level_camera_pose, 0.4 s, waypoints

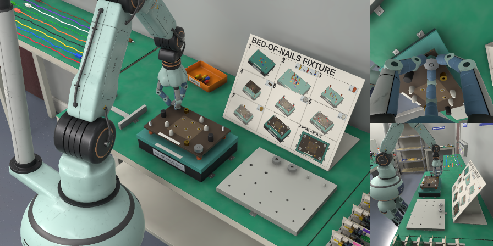R -94 1172 1515, 0 100 0, 97 0 -23, 21, tips 0 -18 146, 16 9 146, -16 10 146. Base. Camera 2081, -3 64 77, 100 5 0
R476793629500600500597500477021t500500500i500500500m500500500 B500500500

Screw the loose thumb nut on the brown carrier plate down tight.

R477793629500600500536500407007t500512494i484492491m516490491
